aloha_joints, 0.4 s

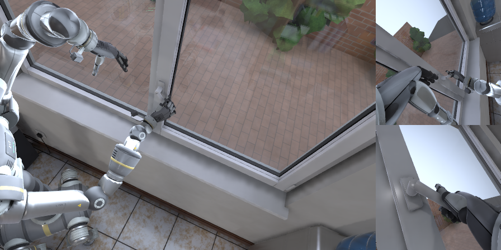R joints 58 9 -41 77 1 -21 100, 728 58 1348, 50 85 -13, 78 -39 49, 0, tips 55 81 65, 19 42 69, 4 44 67, -10 47 72, -25 58 73. L joints 143 15 -93 62 -77 98 -132, 497 33 1608, 0 0 -100, -100 0 0, 81, tips 13 10 103, 18 -89 104, 3 -89 105, -11 -90 102, -24 -88 86. Torso joints 366. Camera 410 -556 2208, 35 44 -83, 91 -38 18
[2.497, 0.266, -1.624, 1.089, -1.341, 1.713, -2.308, 1.00, 0.013, 0.010, 0.103, 0.018, -0.089, 0.104, 0.003, -0.089, 0.105, -0.011, -0.090, 0.102, -0.024, -0.088, 0.086, 1.019, 0.166, -0.717, 1.353, 0.016, -0.375, 1.747, 0.00, 0.055, 0.081, 0.065, 0.019, 0.042, 0.069, 0.004, 0.044, 0.067, -0.010, 0.047, 0.072, -0.025, 0.058, 0.073, 0.366]

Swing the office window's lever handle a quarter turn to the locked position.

[2.499, 0.277, -1.623, 1.100, -1.340, 1.714, -2.307, 1.00, 0.013, 0.010, 0.103, 0.018, -0.089, 0.104, 0.003, -0.089, 0.105, -0.011, -0.090, 0.102, -0.024, -0.088, 0.086, 0.918, 0.028, -0.596, 1.439, 0.006, -0.583, 1.852, 0.00, 0.053, 0.081, 0.067, 0.019, 0.041, 0.067, 0.004, 0.043, 0.065, -0.010, 0.046, 0.071, -0.027, 0.054, 0.073, 0.366]
